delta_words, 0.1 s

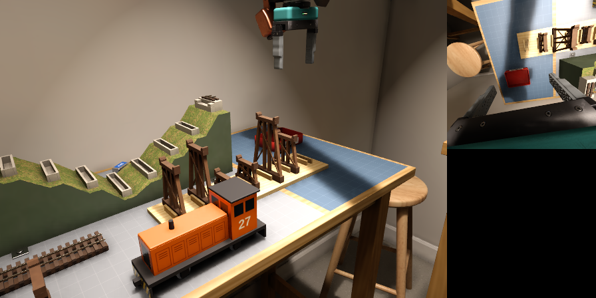R 171 92 800, 0 100 0, -77 0 -64, 110. Camera 341, -2 37 93, 100 5 0

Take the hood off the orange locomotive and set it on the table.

R left 26 down 2 near 45 ccw 10 close 7
